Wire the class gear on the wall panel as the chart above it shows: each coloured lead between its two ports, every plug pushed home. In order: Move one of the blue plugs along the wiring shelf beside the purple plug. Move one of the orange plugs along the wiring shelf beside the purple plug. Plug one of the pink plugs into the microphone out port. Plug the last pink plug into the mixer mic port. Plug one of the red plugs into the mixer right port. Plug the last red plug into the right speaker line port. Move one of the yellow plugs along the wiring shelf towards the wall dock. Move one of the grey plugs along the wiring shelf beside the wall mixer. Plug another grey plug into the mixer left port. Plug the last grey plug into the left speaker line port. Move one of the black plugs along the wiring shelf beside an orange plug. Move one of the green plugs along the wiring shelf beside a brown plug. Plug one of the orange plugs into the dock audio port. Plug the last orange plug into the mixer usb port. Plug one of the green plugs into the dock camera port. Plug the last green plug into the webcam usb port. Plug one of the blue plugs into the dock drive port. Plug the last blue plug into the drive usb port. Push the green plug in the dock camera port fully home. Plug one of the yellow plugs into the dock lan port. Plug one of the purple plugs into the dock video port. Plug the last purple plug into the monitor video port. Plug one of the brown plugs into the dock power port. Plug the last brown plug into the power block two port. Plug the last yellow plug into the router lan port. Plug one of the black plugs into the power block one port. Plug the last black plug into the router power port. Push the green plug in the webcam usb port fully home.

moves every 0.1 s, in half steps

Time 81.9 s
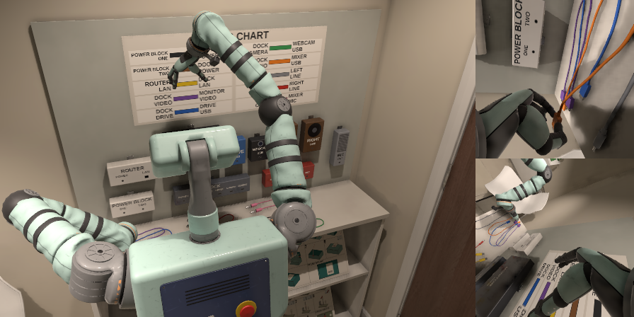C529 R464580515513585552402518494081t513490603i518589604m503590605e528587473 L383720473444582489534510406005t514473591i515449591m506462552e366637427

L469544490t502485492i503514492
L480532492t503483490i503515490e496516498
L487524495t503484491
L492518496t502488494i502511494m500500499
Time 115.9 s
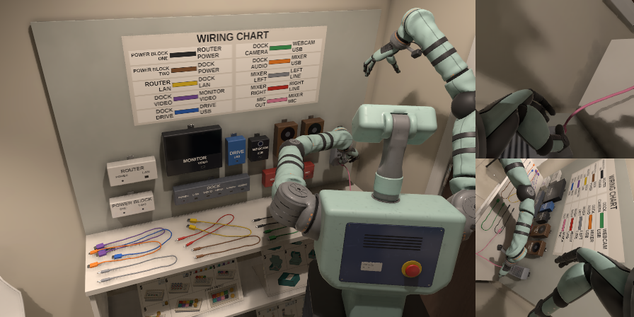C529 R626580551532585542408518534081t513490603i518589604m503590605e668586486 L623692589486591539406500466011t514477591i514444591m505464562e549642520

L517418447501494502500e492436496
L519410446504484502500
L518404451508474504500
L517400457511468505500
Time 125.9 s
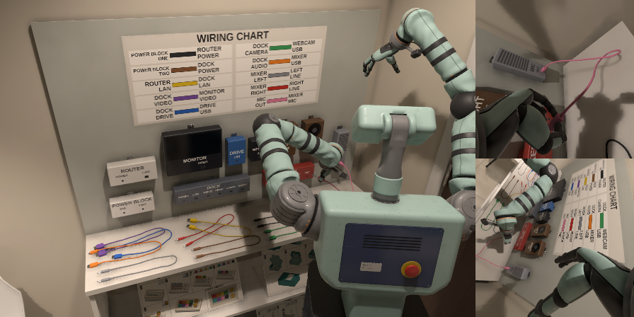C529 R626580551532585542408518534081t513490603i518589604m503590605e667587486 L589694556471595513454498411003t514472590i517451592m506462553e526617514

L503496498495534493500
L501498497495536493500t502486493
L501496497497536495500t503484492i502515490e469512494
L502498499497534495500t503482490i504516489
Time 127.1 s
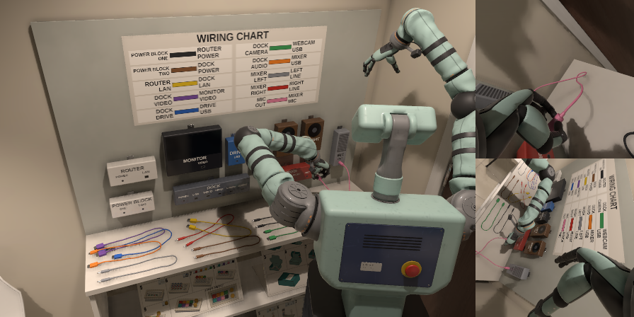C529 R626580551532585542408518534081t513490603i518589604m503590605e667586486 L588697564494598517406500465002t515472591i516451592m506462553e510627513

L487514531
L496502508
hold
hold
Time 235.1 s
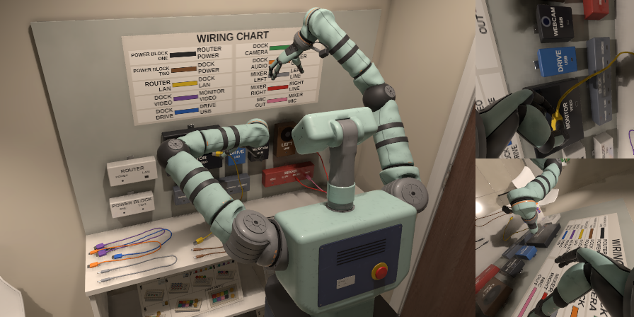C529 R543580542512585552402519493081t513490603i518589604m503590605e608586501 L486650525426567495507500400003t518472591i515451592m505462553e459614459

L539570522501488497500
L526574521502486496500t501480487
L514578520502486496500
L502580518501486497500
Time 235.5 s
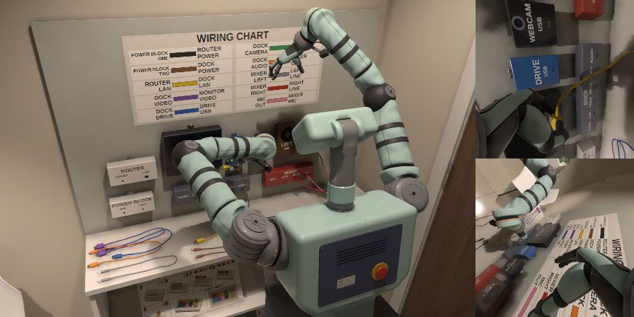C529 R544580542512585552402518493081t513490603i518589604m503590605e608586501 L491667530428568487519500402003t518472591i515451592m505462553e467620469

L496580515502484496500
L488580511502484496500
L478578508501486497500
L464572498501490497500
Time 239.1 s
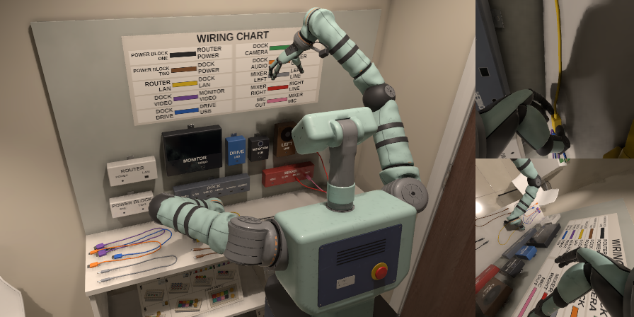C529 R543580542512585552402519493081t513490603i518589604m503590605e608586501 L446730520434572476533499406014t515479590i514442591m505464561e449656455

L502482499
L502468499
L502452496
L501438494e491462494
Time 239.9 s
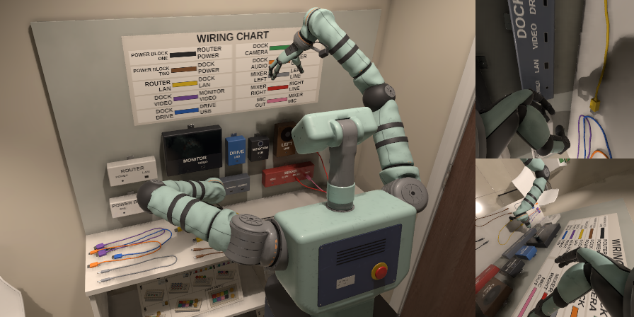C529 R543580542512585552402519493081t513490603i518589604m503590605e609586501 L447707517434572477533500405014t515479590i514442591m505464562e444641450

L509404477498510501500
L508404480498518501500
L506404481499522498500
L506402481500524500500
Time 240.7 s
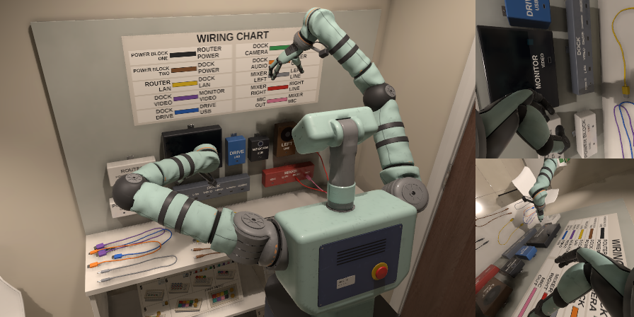C529 R543580542512585552402518493081t513490603i518589604m503590605e609586501 L449663510430572500499499400014t515479590i514442591m505464562e438622427

L505444489500514500500
L502478496
hold
L503498501
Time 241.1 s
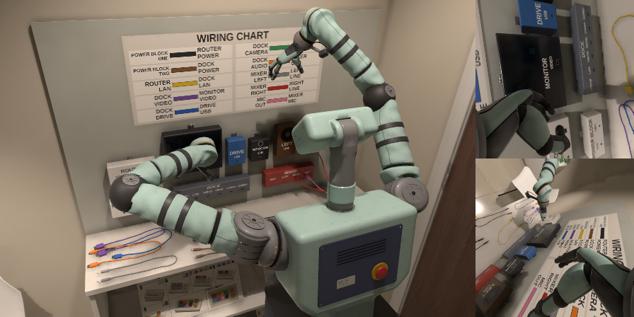C529 R543580542512585552402519493081t513490603i518589604m503590605e609586501 L450658509431572503495499400014t515479590i514442591m505464562e438620423

B500501500
B500507500
B500519500
B500532500
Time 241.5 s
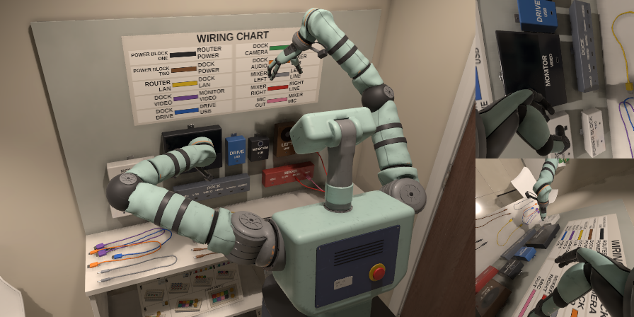C529 R541580541511585551402518493081t513490603i518589604m503590605e605586500 L446657508430571503495499400014t515479590i514442591m505464562e434620421

B500544500
B500553500
B500558499
B500560499
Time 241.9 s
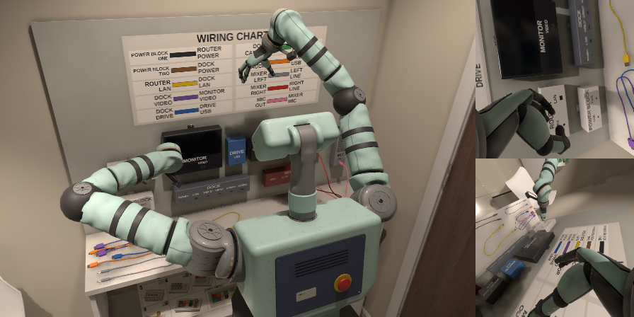C529 R515580532512585552402519493081t513490603i518589604m503590605e584586492 L422658499431572503495499400014t515479590i514442591m505464562e413620414

B500560500
B500556500
B500549500
B500539500
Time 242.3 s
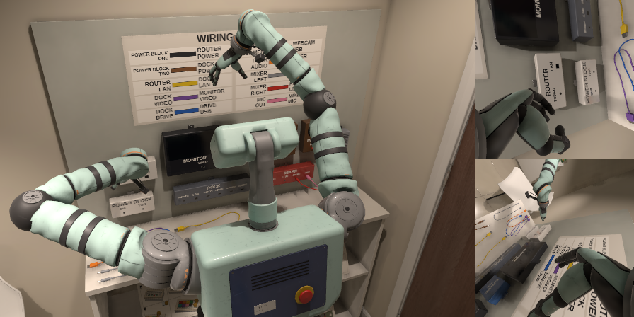C529 R493580524513585552402519493081t513490603i518589604m503590605e562586483 L399659491431572503495499400014t515479590i514442591m505464562e390620406

B500526500
B500513500
hold
hold
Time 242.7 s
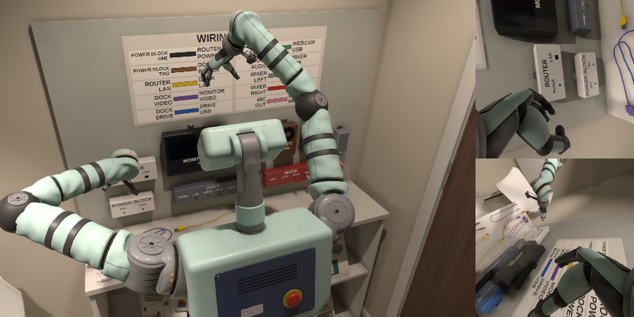C529 R490580523512585552402518493081t513490603i518589604m503590605e556586481 L396658489430572503495499400014t515479590i514442591m505464562e384620404

hold
hold
hold
hold
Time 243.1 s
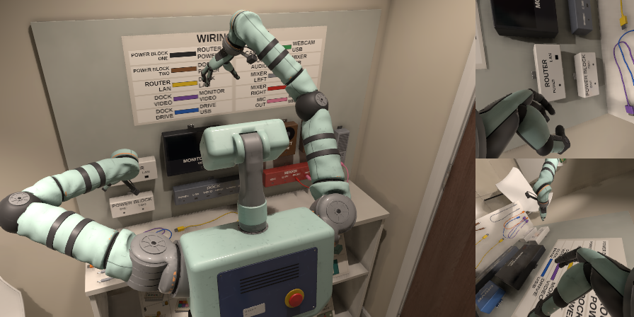C529 R489580522512585552402519493081t513490603i518589604m503590605e555586481 L395658489431572503495499400014t515479590i514442591m505464562e384620403

hold
hold
hold
L494494473500500486500t500499500i500501500
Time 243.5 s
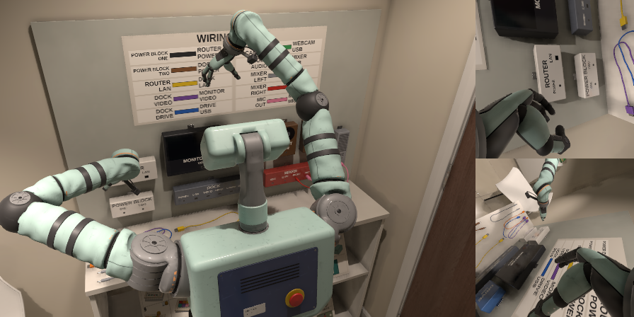C529 R490580523512585552402518493081t513490603i518589604m503590605e555586481 L396658489432573503495499400014t515479590i514442591m505464562e384620403

L481494445500500471500t500498500i500502500
L479492434499500467500t500491497i501508497m500500498
L479494434499500467500t500497500i500502500m499500500
L480504436499496467500t500492497i501507497m500500499
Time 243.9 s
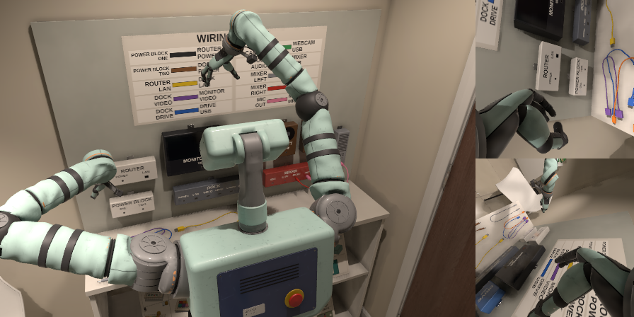C529 R489580522512585552402519493081t513490603i518589604m503590605e555586481 L391658475451587503495500400006t515474589i515447590m505464561e383620384

L484520438500492468500t500503502i500499502m500500501
L494548448500486478500t500499500i500503500
L504572461499480488500t500504502i499497502
L510584469499476496500t500502501
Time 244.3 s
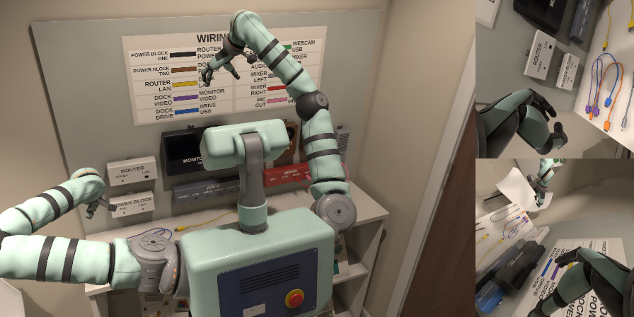C529 R489580522512585552402519493081t513490603i518589604m503590605e555586481 L390671464464593498507500400006t514474590i515447591m505464562e385620372

L512588472499476498500
L512590475500476500500i500499500
L512588475500476500500
L512588475500478500500
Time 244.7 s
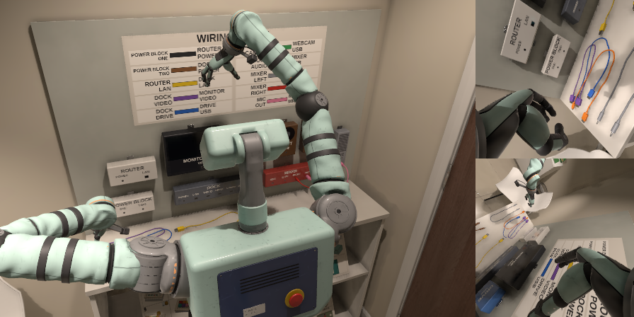C529 R489580522512585552402519493081t513490603i518589604m503590605e555586481 L392690459466594492523500403008t514475591i515446591m505464562e383624376

L510588479500482500500
L508590487498488501500
L505588494e488538550
L505580497500498500500
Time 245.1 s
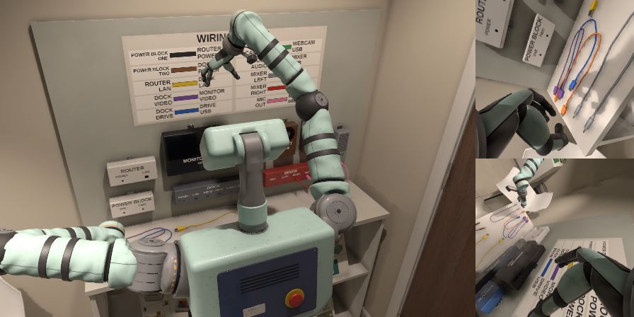C529 R489580522512585552402519493081t513490603i518589604m503590605e555586481 L393713456466593488533500406008t514475591i515446591m505464562e380632385

L503564498
L502534499
L502506499
hold
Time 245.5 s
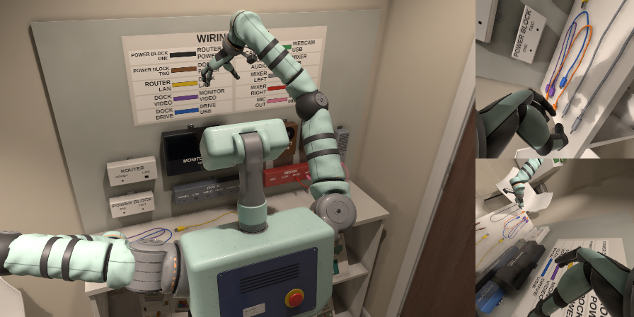C529 R489580522512585552402519493081t513490603i518589604m503590605e555586481 L393720456466593488533500406008t514475591i515446591m505464562e379636389

L503496498
L502500499
L499518496
L498536494502498499500
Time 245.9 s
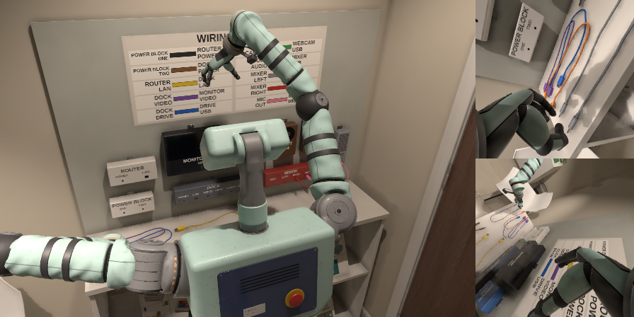C529 R489580522512585552402519493081t513490603i518589604m503590605e555586481 L393723456467593488533500406008t514475591i515446591m505464562e379637389

L499536496
L501530497
L502522496
L503516498
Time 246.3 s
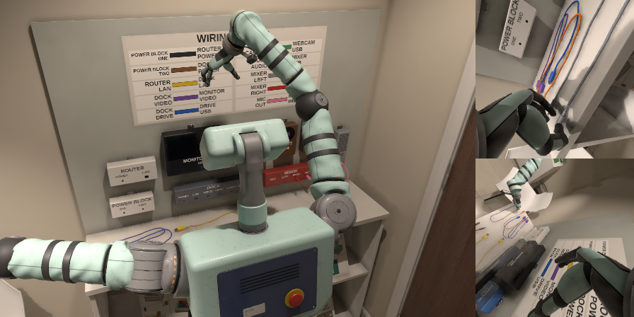C529 R489580522512585552402519493081t513490603i518589604m503590605e555586481 L393729455467594488534500406008t514475591i515446591m505464562e379642391

L502512499
L502508499
L502502499
L502500499
hold
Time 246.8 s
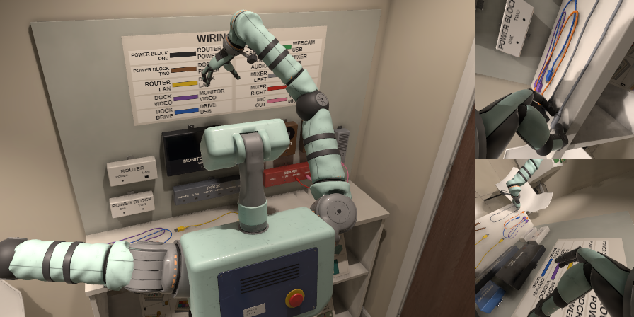C529 R489580522512585552402518493081t513490603i518589604m503590605e555586481 L393732455467594488534500406008t514475590i515446591m505464562e379643392

Li500500501
Lt500497500i500502501
Lt500495500i500504500
Li500504500
Li500504500
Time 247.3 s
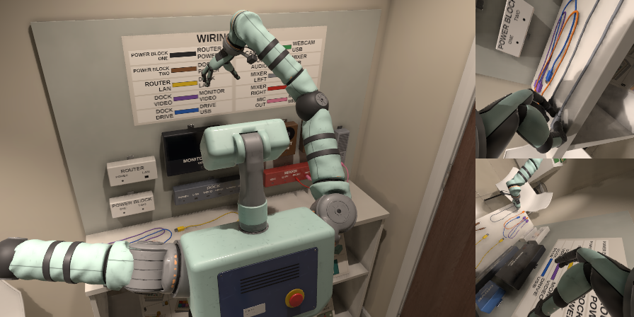C529 R489580522512585552402519493081t513490603i518589604m503590605e555586481 L393732455467594488534500406002t514471590i515449591m505464562e379643392

Li500504501
Li500504501
Li500500501
Lt501500499i500501499
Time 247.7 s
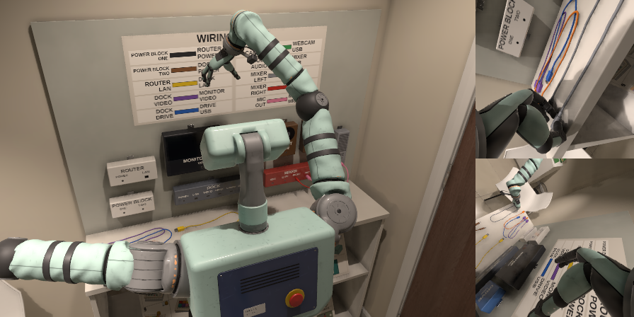C529 R489580522512585552402518493081t513490603i518589604m503590605e555586481 L393732455467594488534500406001t514471590i515451591m505464562e379643392

Lt501498498i500502498m500500497
hold
Lt500497499i500503500
Lm500500497
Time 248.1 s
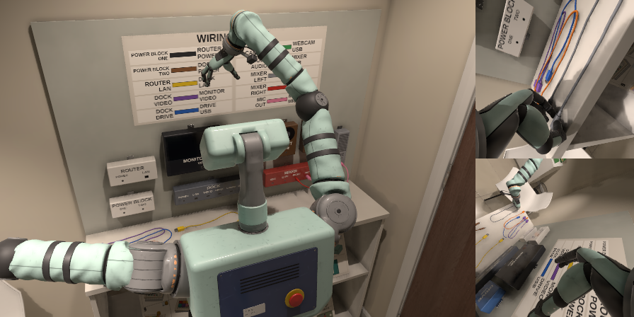C529 R489580522512585552402519493081t513490603i518589604m503590605e555586481 L393732455467594488534500406000t515470589i515452590m505464559e379644392

hold
Lm500500497
Lt501497499m500500497
L502496499t501495498i501505498
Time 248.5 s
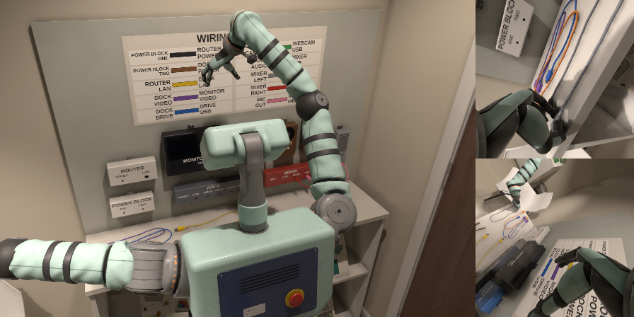C529 R489580522512585552402519493081t513490603i518589604m503590605e555586481 L393732455467594488534500406000t514470590i515452591m505463556e379644392

L503488498t502490495i502510495m500499499
L503474498t502485492i503514492m500499499
L502458499t501489495i502510495m500499498
L502446499t501492496i501508496
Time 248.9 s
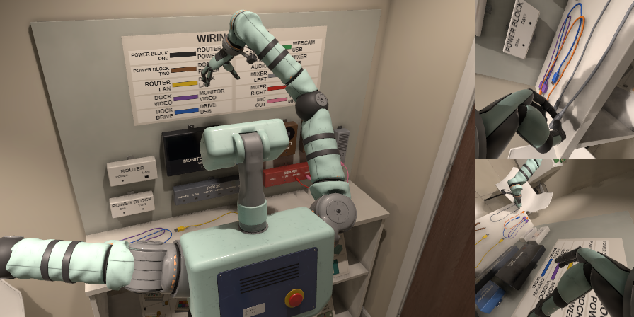C529 R489580522512585552402519493081t513490603i518589604m503590605e555586481 L393725455467594488534500406000t515469590i516453591m505462554e379640390

L502426499t501493497
L502408499
L502398499t501491495i502509494
L502400499t501489494i502511493
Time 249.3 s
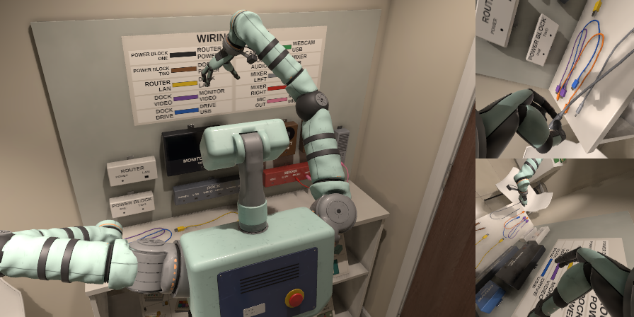C529 R489580522512585552402519493081t513490603i518589604m503590605e555586481 L393706455467594489534500406000t515469590i515453591m505462553e380630382

L502436499t502487493i503512492
L502476499t502485492i503514491
Lt503487493i502513491m500500499
Lt502491495i502509494
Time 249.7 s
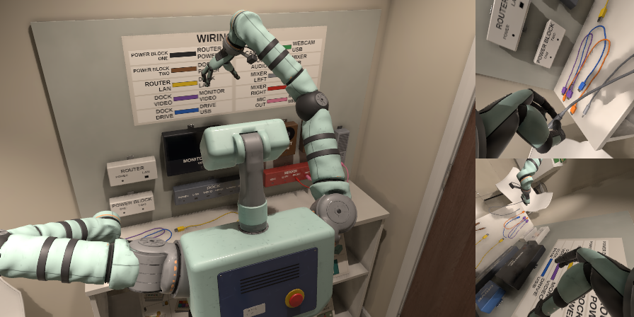C529 R489580522512585552402519493081t513490603i518589604m503590605e555586481 L393701455467594488534500406000t514469590i515453591m505462553e381627379

L503496501t502493497i502508495
L502476503499504506500
L500452510498508511500
L497432514497510517500
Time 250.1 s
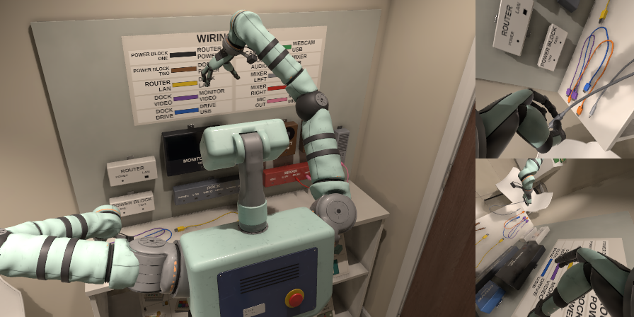C529 R489580522512585552402519493081t513490603i518589604m503590605e555586481 L392696456463592489531501405000t515469590i517453591m505462552e382626379

L497418517495512521500
L496412519493514522500t501492496
L496408519494516523500
L496408519496516522500t502490495i501510493
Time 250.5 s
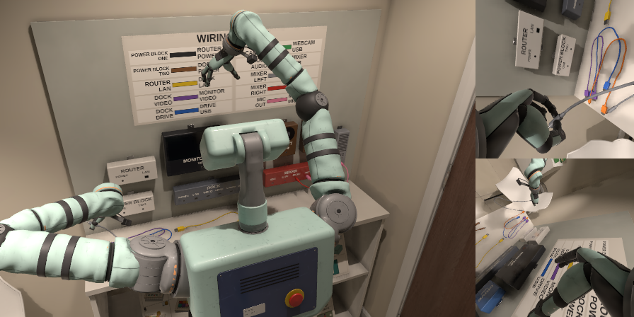C529 R489580522512585552402519493081t513490603i518589604m503590605e555586481 L390674461445583490519501402000t514469590i517453591m505462552e383623379

L495408518496516522500t503488494i501512492
L496408515497516524500t503487493i502513491
L496408512497518524500t503485491i504515489
L495408511499518523500t503483490i504516488
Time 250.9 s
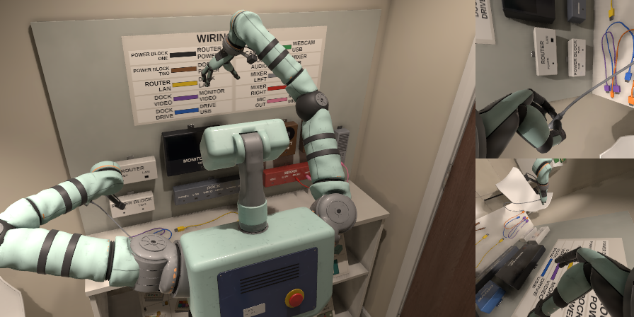C529 R489580522512585552402519493081t513490603i518589604m503590605e555586481 L389657465433574496507501400000t515469590i516453591m505462552e383620378

L494408509500520522500
L492408506501522523500
L493406505501522523500
L493406505502522520500
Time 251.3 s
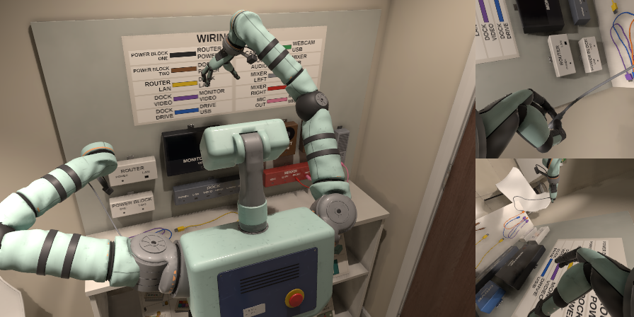C529 R489580522512585552402519493081t513490603i518589604m503590605e555586481 L386634467421560510488501401000t515469590i516453591m505462552e385618376

L495408506502522520500
L495406506504522519500
L495406506504522517500
L496408505504522517500
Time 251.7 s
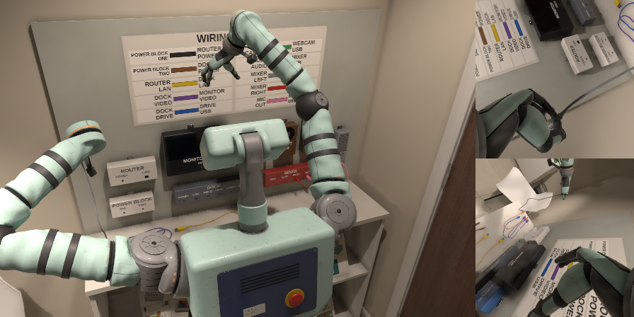C529 R489580522512585552402519493081t513490603i518589604m503590605e555586481 L384613469417549525471500404000t515469590i516453591m505462552e385616374

L496410505506522515500
L498422504504520512500e503488505
L498438504504516509500
L496458512
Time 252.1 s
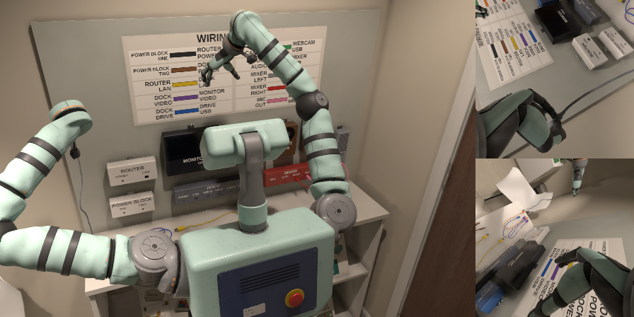C529 R489580522512585552402519493081t513490603i518589604m503590605e555586481 L382598471417542538459500409000t515469590i516453591m505462552e386614375

L494478523
L495486528501500502500
L495490528
L494488526t501485492
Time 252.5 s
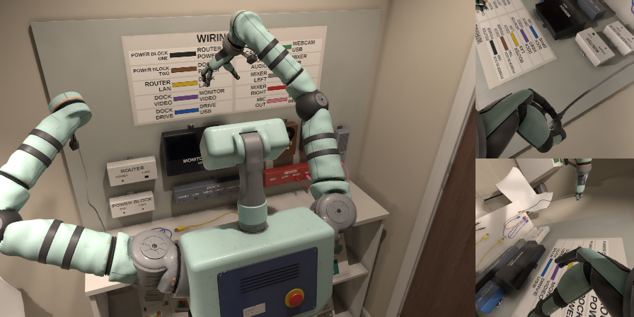C529 R489580523512585552402519493081t513490603i518589604m503590605e555586481 L381596477417541538459500409000t515469590i516453591m505462552e386613381

L494488523t501490495i503512492
L495488525t500493497i502509494
L494488526i502508494
L494488526i502509494
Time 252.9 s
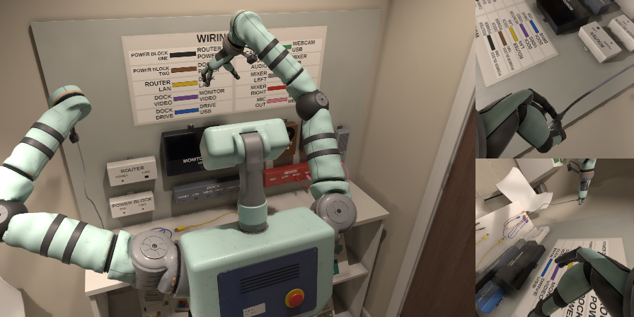C529 R489580522512585552402519493081t513490603i518589604m503590605e555586481 L379594483417541538459500409000t515469590i516453591m505462552e385612387

L495488525t501491496i502510493
L495486525t501489494i501512491
L495486525t501492497i501509494
L498490521t501492496i501510493
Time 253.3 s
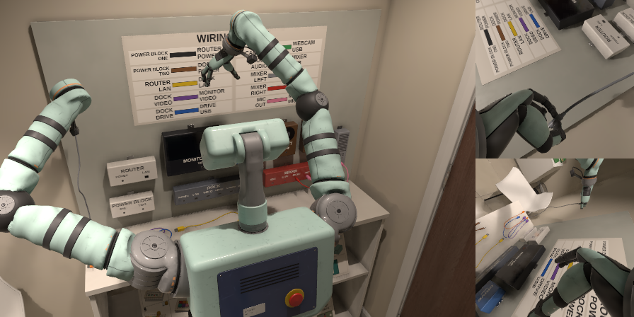C529 R489580522512585552402519493081t513490603i518589604m503590605e555586481 L376592490417541538459500409000t515469590i518453591m505462552e386611393

L497492514
L500492507t501494497i499508494
L503494501
hold
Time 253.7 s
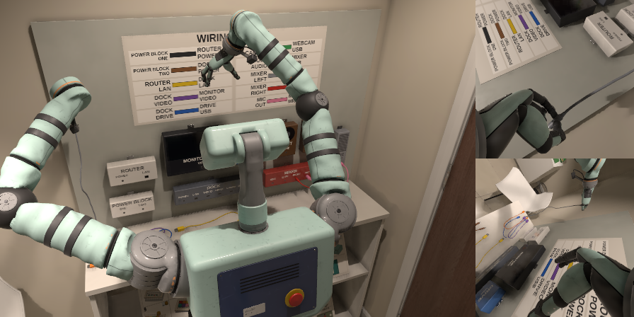C529 R489580522512585552402519493081t513490603i518589604m503590605e555586481 L376591492417541538459500409000t514470590i516453591m505462552e386611396

hold
hold
hold
hold
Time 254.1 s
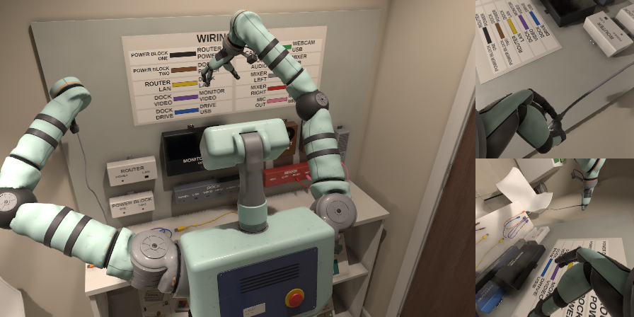C529 R489580522512585552402519493081t513490603i518589604m503590605e555586481 L376591491417541538459500409000t515470590i516453591m505462552e386611396

L506496498
hold
L505496497
hold
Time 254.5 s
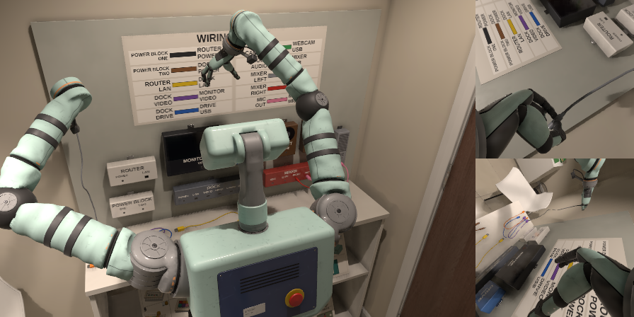C529 R489580522512585552402519493081t513490603i518589604m503590605e555586481 L376591491417541538459500409000t515470590i516453591m505462552e386611395

hold
B500499500
B500492500
B500482500
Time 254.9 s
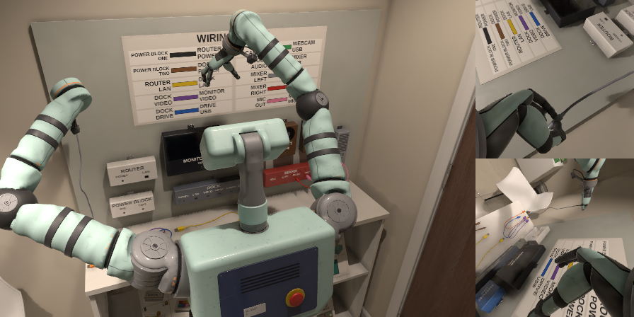C529 R490580523513585552402519493081t513490603i518589604m503590605e556586481 L377592492417541538459501409000t515470590i516453591m505462552e388611396

B500472500
B500463500
B500454501
B500447501
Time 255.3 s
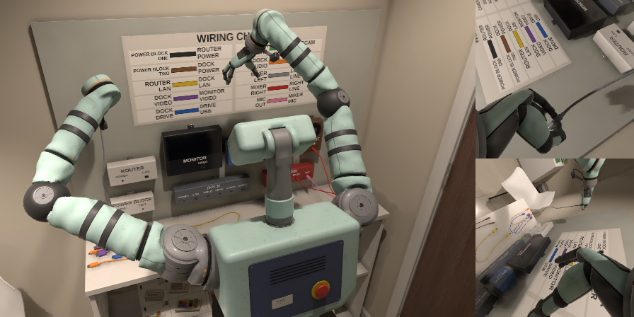C529 R505580528512585552402518493081t513490603i518589604m503590605e572586487 L392591497417541538459500409000t515470590i516453591m505462552e402611402

B499441500
B499437500
B500434501
B500434501
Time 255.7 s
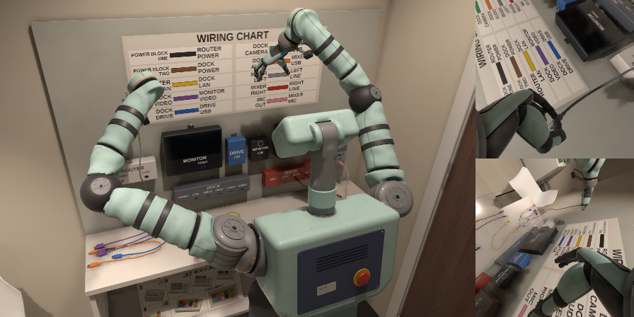C529 R534580539512585552402519492081t513490603i518589604m503590605e597586496 L421591507417541538459500409000t515470590i516453591m505462552e428611410

B500435500
B500437500
B499441500
B499447500
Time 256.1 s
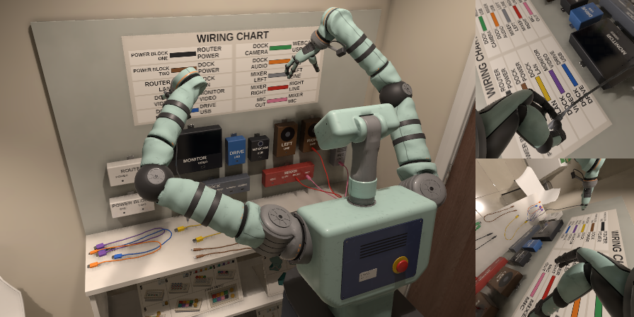C529 R560580549512585552402518492081t513490603i518589604m503590605e623586506 L447591517417541537459500409000t515470590i516453591m505462552e454611420

B500455501
B500464501
B500473500
B500483500
